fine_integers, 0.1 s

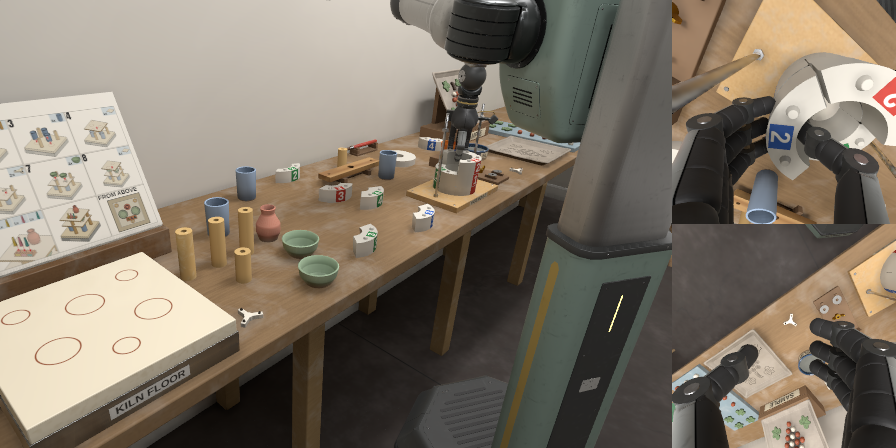R 501 -370 352, 0 0 -100, 0 100 0, 49, tips 0 -35 144, 23 33 146, 0 33 146, -23 33 146. L 506 -42 110, 3 1 -100, -88 47 -2, 21, tips 0 18 144, 23 -16 145, 0 -20 146, -23 -17 145. Base. Camera -717 753 536, 85 -29 -44, -30 -95 5
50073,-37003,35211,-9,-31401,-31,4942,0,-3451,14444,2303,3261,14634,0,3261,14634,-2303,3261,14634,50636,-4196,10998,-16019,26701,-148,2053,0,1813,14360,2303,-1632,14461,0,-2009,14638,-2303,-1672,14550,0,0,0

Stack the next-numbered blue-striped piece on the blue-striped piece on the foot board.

50139,-36987,35195,-6,-31395,-14,5048,0,-3496,14450,2303,3342,14638,0,3342,14638,-2303,3342,14638,50647,-4188,10834,-16027,26696,-131,553,0,515,13861,2303,-1039,14272,0,-908,14236,-2303,-856,14234,-2,-12,3
